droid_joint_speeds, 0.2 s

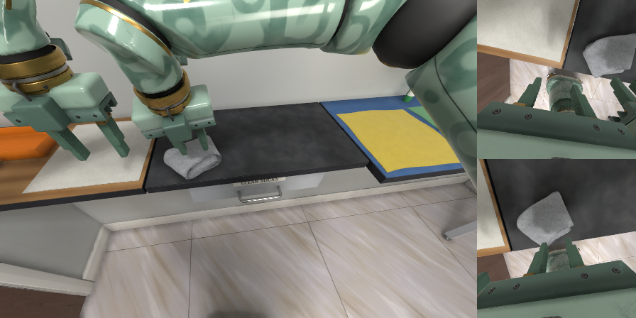R joints 131 2 -95 93 -114 110 -131, 496 43 943, 21 -8 -97, 7 -99 10, 33. L joints 134 47 -93 114 153 -120 109, 474 194 974, 0 0 -100, -1 -100 0, 57. Torso joints 159. Base. Head -8 48. Camera 232 -12 1187, 66 -9 -74, -14 -99 0

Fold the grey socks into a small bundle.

[-0.16, 0.59, 0.23, 1.36, -0.70, 0.10, 1.96, 0.70, -0.22, -0.27, 0.16, -0.19, -0.08, -0.07, -0.52, 0.41, 0.013, 0.000, 0.000, 0.00, 0.00, 0.00]
